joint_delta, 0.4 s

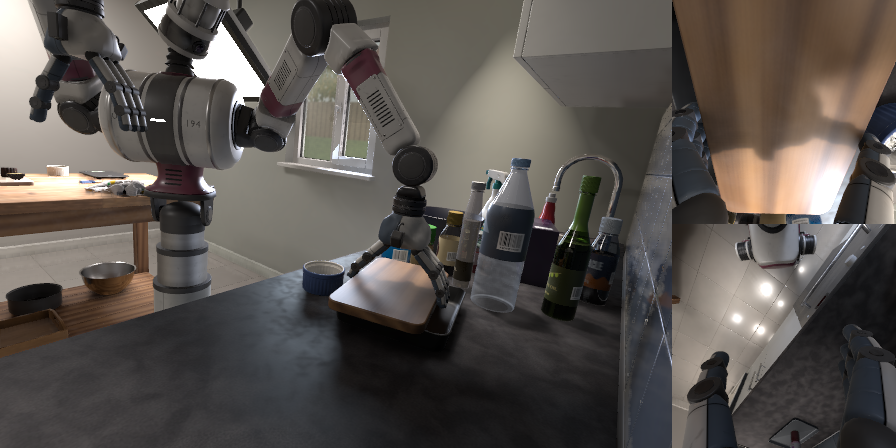R joints 152 -3 45 85 -20 -72 -41, 459 27 308, 0 0 -100, 0 100 0, 126, tips 0 -75 145, 23 74 147, 0 74 147, -23 74 147. L joints 133 21 -40 98 31 -38 -2, 405 565 47, -1 -1 -100, -42 -91 2, 126, tips 0 92 135, 23 -90 137, 0 -90 136, -23 -90 136. Torso joints 254. Camera 1044 422 304, -98 2 -22, 0 100 10

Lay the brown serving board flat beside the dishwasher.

R502502500503500501500500 L515484492507497490507500t500476511i500515507m500516507r500515507
